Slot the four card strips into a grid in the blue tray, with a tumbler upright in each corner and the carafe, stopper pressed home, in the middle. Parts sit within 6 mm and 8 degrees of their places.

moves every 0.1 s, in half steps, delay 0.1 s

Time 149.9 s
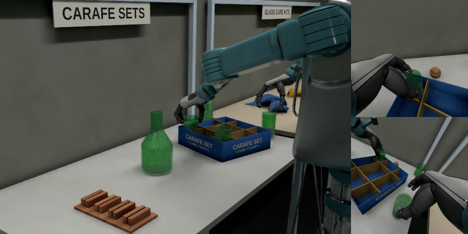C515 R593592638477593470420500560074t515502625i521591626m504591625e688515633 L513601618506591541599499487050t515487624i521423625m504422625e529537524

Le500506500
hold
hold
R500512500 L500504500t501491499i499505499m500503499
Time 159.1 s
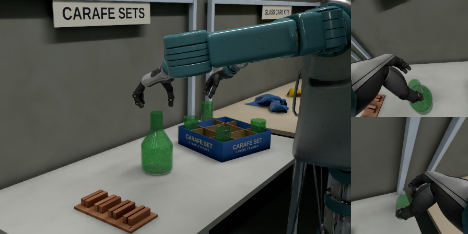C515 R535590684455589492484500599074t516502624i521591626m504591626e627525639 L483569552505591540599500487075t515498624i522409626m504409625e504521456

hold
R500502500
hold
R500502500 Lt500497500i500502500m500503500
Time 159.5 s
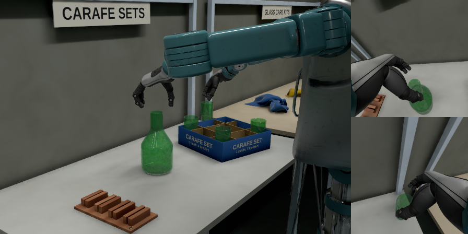C515 R535592685455589494487500599074t516502624i521591626m504591626e625527638 L483569552505591540599500487075t515498624i522409626m504409625e504522456

R500512500502498500500 Lt500495500i500507500m500505500
R500526500 Lt500495500i500504500
R500536500 Lt500495500i500504500m500505500
R500538500 Lt500495500i500504500m500505500
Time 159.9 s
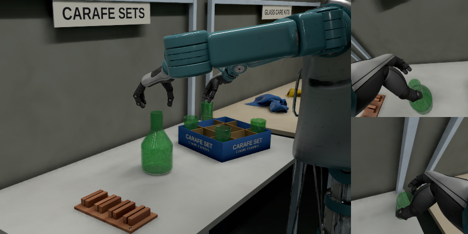C515 R535595685455589494486500599074t516502624i521591626m504591626e625528637 L483569552505591540599500487066t515494624i521414626m504413625e504522456

R500532500
R500528500 Lt500496500m500501500
Lt500499500m500501500
R500506500 Lt500496500i500503500m500502500
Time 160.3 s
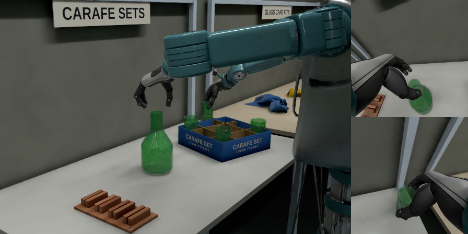C515 R535602685455589494486500599074t516502624i521591626m504591626e622533635 L483569552505591540599500487057t515489624i521417626m504417625e504522456

Lt499500500i499500500m500501500
Lt499500500
Rt500503500i500499500m500498500 Lt500501500i500499500m500499500
Rt500508500i500493500m500492500
Rt500512500i500489500m500488500
Rt499512500i500489500m500488500
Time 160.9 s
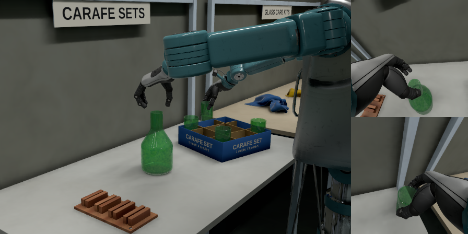C515 R535602685455589494486500599061t516509624i521585626m504585626e622533635 L483569552505591540599500487056t515488624i521418626m504417625e504522456

Rt499504500i500491500m500495500
Rt500498500i500495500m500500499
Rt500502500i500499500m500498499
Rt501510499i500497499m500496499
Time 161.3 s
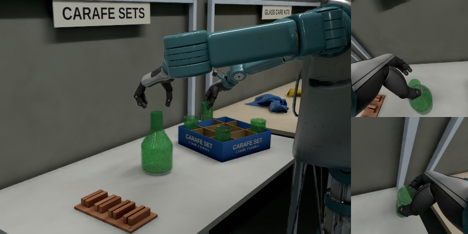C515 R535602685455589494486500599054t515511625i521579626m504580625e622533635 L483569552505591540599500487056t515488624i521418626m504417625e504522456

Rt501517498i500493499m500494499
Rt501516498i500491499
R500496500t501517498i500489499m501492499
R501480498
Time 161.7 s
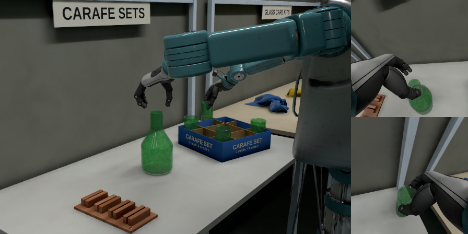C515 R535602685455589494486500599050t515514624i521579625m504579625e622533635 L483569552505591540599500487056t515488624i521418626m504417625e504522456

R502458493
R513444468
R521438441e556460527
R529438425
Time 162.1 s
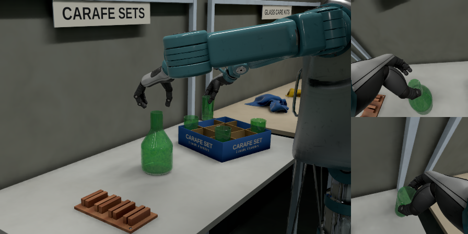C515 R537593680455589494486499599050t515513624i521578626m504579625e627529638 L483569552506591540599500487056t515488624i521418626m504417625e504522456

R531440418
R531440416
R531442416
R531444416e532474506
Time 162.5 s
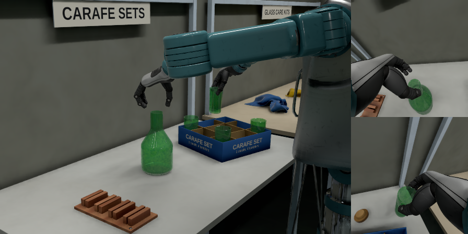C515 R543580663455589495486499599050t515513624i521578626m504579625e639523642 L483569552506591540599500487056t515488624i521418626m504417625e504522456

R529454417e524478504
R525492428e513496501
R520534446e501516498
R511550470
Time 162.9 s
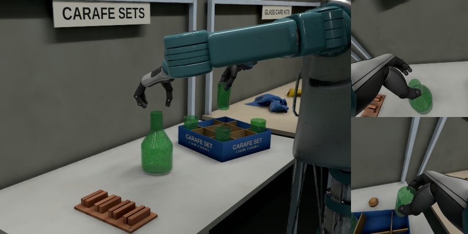C515 R549575647455589495486499599050t515513624i521578626m504579625e644519643 L483569552505591540599500487056t515488624i521418626m504417625e504522456

R503544489
R500524498
hold
R500500500
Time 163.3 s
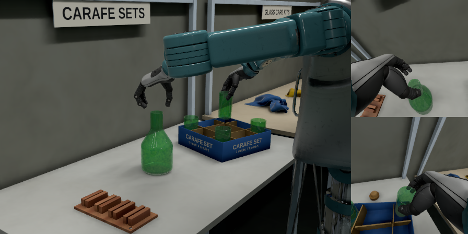C515 R550582644455589494486500599050t515513624i521578626m504579625e643523642 L483569552506591540599500487056t515488624i521418626m504417625e504521456

hold
hold
R499506502499502496500
R499516502500502492500
R498528500
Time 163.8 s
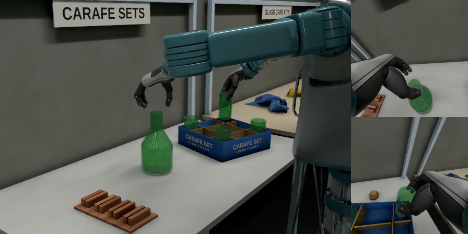C515 R550584645457590494487500599050t515513624i521578626m504579625e643524642 L483569552505591540599500487056t515488624i521418626m504417625e504521456

R500538500
R502546500
R502552500e493518496
R500550500
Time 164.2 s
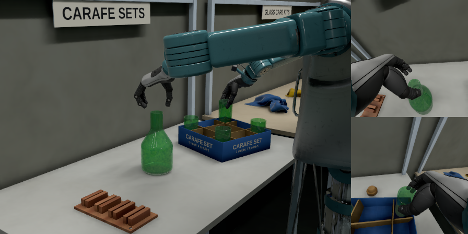C515 R550592645458591494487500599050t515513624i521578626m504579625e641527641 L483569552505591540599500487056t515488624i521418626m504417625e504521456

R500544502
R500532500
R500518500
hold
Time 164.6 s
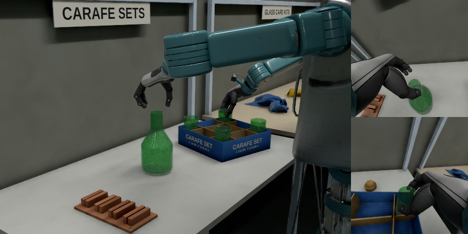C515 R550601645458591494487500599050t515513624i521578626m504579626e639531640 L483569552505591540599500487056t515488624i521418626m504417625e504522456

R502502500
hold
hold
Rt502513499i499493499m500494499 L500516500
R500502500t500504500i500498500m500498500 L502530500
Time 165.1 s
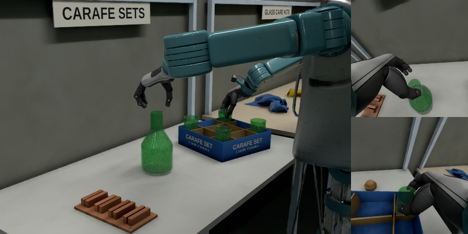C515 R550601645458591494487500599050t516513624i521578626m504578625e639531640 L483570552505591540599500487056t515488624i521418626m504417625e504522456

Rt500499500i500501500m500501500 L502540501
R500502500t499499500i500501500m500502500 L500542502
Rt499498500i500502500m500502500 L500538500500500502500
Rt500498500i500502500m500503500 L500530500
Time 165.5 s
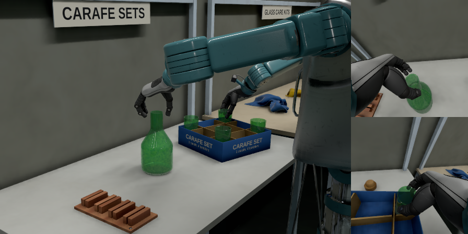C515 R550601645458591494487500599054t516511625i522580626m504580626e639532640 L484578552505591540599500487056t515488624i521418626m504417625e504525457

Rt500495500i500506500m500506500 L500518500
Rt500491500i500511500m500511500
Rm500509500
Rt499495500
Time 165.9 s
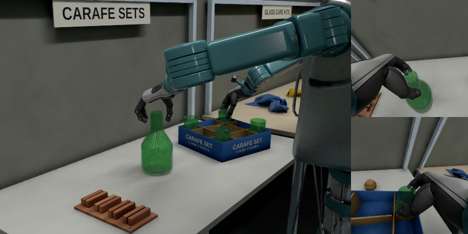C515 R550601645458591494487500599068t516505625i522588626m504588626e639532640 L484581553505591541599500487056t515488624i521418626m504417625e505527457

Lt500497500i500502500m500503500
Ri499500500 Lt500492500i500508500m500508500
Lt500488500i500512500m500512500
Rt500501500 Lt500489500i500512500m500512500
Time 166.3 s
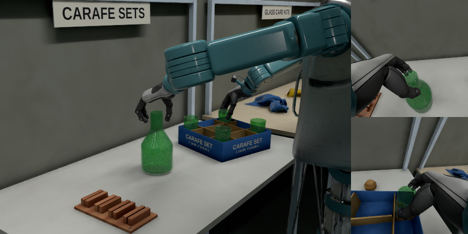C515 R550601645458591494487500599075t515502625i521591626m504591626e639532640 L484581552505591541599500487043t515482625i521424626m504424625e505527457

Lt500490500i500506500m500507500
Lt500501500m500501500
Lt501492498i500507498m500503499
Lt502482495i499514496m500506497
R500496500 L500498500t502473492i499518495m500509497
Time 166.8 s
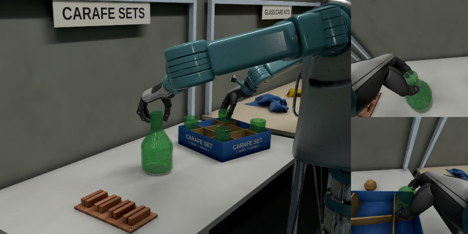C515 R550601645458591494487500599074t515502625i521591626m504591626e639532640 L484581552505591541599500487035t515479625i521430626m504429626e505527457

R502476500 L500480500e496482501
R509456504 L502456501500502500500t502474492i499518495m501509497
R537450518 L514434515500504500500m501510497
R568454533 L532424531500506500500
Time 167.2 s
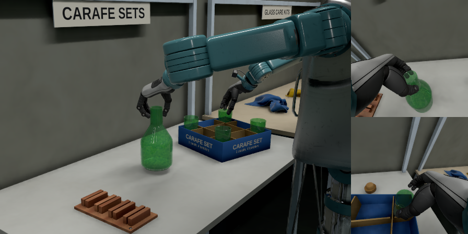C515 R552595646458591494487500599074t515502625i521591626m504591626e641529641 L484575553505591540599500487032t514477624i521430625m504430625e504524457

R589464542e597462507 L551432549500506500500
R598472548e600462498 L563448563500506500500
R600476547 L568458568500506500500
R600478547 L568456568500506500500
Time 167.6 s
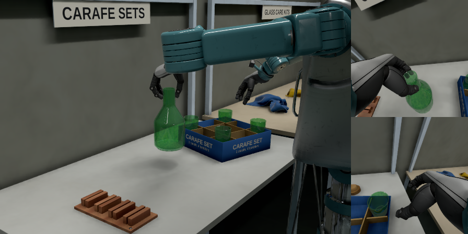C515 R570588655458591495487500599074t515502625i521591626m504591626e660522642 L495563564507591540598500482032t514477624i521431625m504430625e502521466

R598478546 L570458567500506500500e502482582
R591480541 L568458568502506500500e509478586
R570484532 L568458568502506500500e512478583
R547490521 L568458566500506500500e519478586
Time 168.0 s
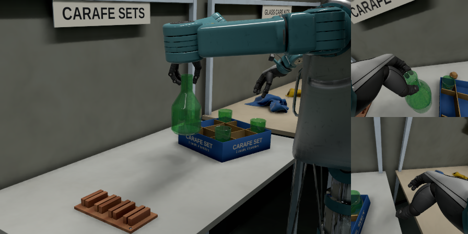C515 R590583664458591494487500599074t515502625i521591626m504591626e681516637 L510554579509591540598500478032t514477624i521431625m504430625e502517484

R524496513 L568458566500506500500e526478586
L568456568500506500500e531476585
L568458568500506500500e534474578
L568460568502506500500e539474575
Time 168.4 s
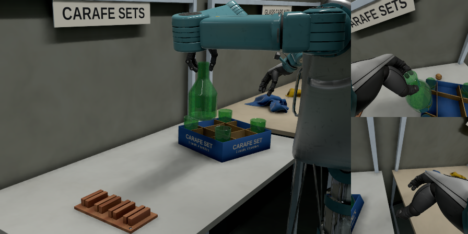C515 R595582667458591494487500599074t515502625i521591626m504591626e686515634 L524546593511591539596500474032t514477624i521431625m504430625e507513502

L570468567502506500500e545480573
L570482567500508500500e551488572
L562516561500510502500e545506559
L549550550502510501500e535524541
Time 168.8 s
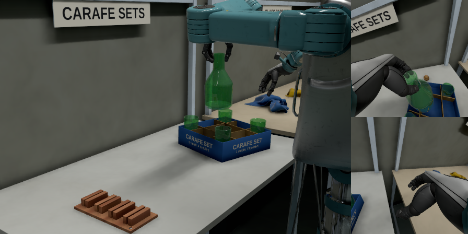C515 R595582667458591494487500599074t515502625i521591626m504591626e686515634 L540542610513591538595500468032t514477624i521431625m504430625e519509521

L530576530502508500500e520540522
L514582513502506500500e508544506
L505568503500504500500e501538498
L500544498e499524494
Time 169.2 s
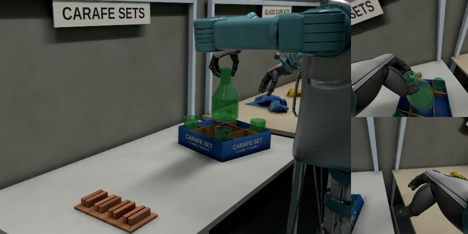C515 R595582667458591494487500599074t515502625i521591626m504591626e686515634 L545557614515591538593500463032t514477624i521431625m504430625e522516524

L500520498500502500500e500510498
Lt504474493
hold
hold
